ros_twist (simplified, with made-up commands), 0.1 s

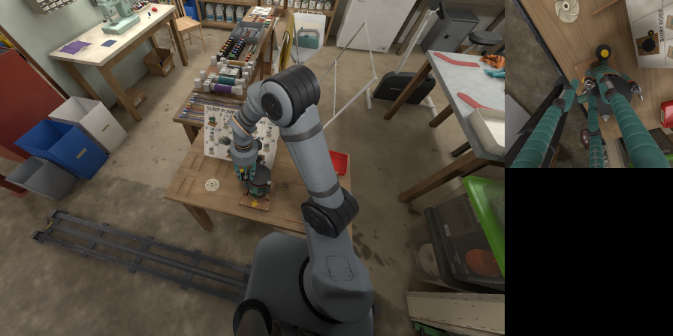R 400 319 217, -1 0 -100, 95 32 -1, 44. Base. Head 15 57. Camera 7 186 914, 52 14 -84, 25 -97 0

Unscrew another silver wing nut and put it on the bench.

twist: {linear: {x: 0.001, y: -0.007, z: 0.001}, angular: {x: 0.00, y: -0.03, z: -1.83}}
gripper: {position: 0.004}
cmd_vel: {linear: {x: 0.000, y: 0.000}, angular: {z: 0.00}}
head: {pan: 0.00, tilt: 0.00}
